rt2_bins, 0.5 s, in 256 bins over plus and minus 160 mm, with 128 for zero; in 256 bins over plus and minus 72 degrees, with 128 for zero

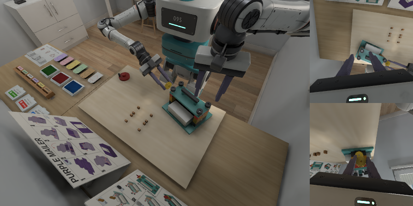R 360 85 99, 7 83 -55, -93 25 26, 38. L 469 321 290, 0 0 -100, 28 -96 0, 60. Base. Camera 818 380 681, -45 -39 -81, -60 80 -5

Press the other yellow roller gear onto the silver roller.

0 132 141 128 128 128 127 200 128 128 128 128 128 128 136 128 128 128
